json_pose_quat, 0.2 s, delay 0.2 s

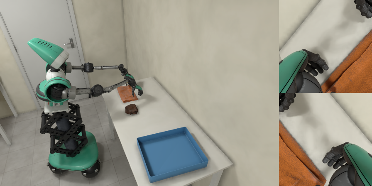R 714 -76 49, -14 -3 -99, 95 28 -15, 51, tips 15 14 124, 21 79 126, 4 80 125, -12 80 122, -27 82 109. L 714 126 48, -14 4 -99, -95 29 15, 51, tips 15 -14 125, 21 -79 126, 4 -80 125, -12 -80 121, -28 -82 109. Base. Camera 221 -1519 1123, 28 77 -57, 93 -36 -3
{"right": {"position": [0.714, -0.076, 0.049], "rotation": [0.050, -0.598, -0.798, 0.054], "gripper": 0.051, "thumb": [0.015, 0.014, 0.124], "index": [0.021, 0.079, 0.126], "middle": [0.004, 0.080, 0.125], "ring": [-0.012, 0.080, 0.122], "little": [-0.027, 0.082, 0.109]}, "left": {"position": [0.714, 0.126, 0.048], "rotation": [0.047, 0.594, -0.801, -0.057], "gripper": 0.051, "thumb": [0.015, -0.014, 0.125], "index": [0.021, -0.079, 0.126], "middle": [0.004, -0.080, 0.125], "ring": [-0.012, -0.080, 0.121], "little": [-0.028, -0.082, 0.109]}, "base": [0.000, 0.000, 0.000]}

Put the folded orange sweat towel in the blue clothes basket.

{"right": {"position": [0.711, -0.070, 0.077], "rotation": [0.043, -0.572, -0.817, 0.058], "thumb": [0.015, 0.013, 0.125], "index": [0.021, 0.080, 0.126], "middle": [0.004, 0.080, 0.126]}, "left": {"position": [0.712, 0.118, 0.077], "rotation": [0.043, 0.572, -0.817, -0.064], "thumb": [0.015, -0.013, 0.124], "index": [0.021, -0.080, 0.125], "middle": [0.004, -0.079, 0.125], "ring": [-0.012, -0.079, 0.122]}}
